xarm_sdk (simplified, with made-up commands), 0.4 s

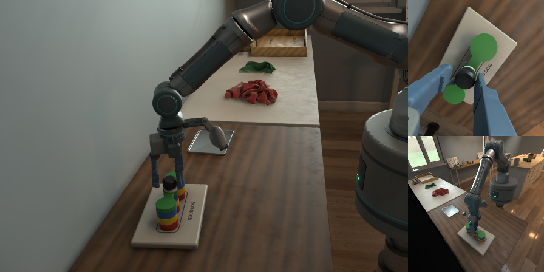R 656 266 123, 0 0 -100, -87 -50 0, 48. Base. Camera 233 1086 725, 33 -83 -45, -94 -35 -6
arm.set_servo_cartesian([655.8, 265.7, 122.8, 179.9, -0.1, -60.3])
arm.set_gripper_position(457)
base.move(0.0, 0.0, 0.0)

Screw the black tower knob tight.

arm.set_servo_cartesian([656.6, 266.3, 122.8, 179.8, -0.1, -60.2])
arm.set_gripper_position(240)
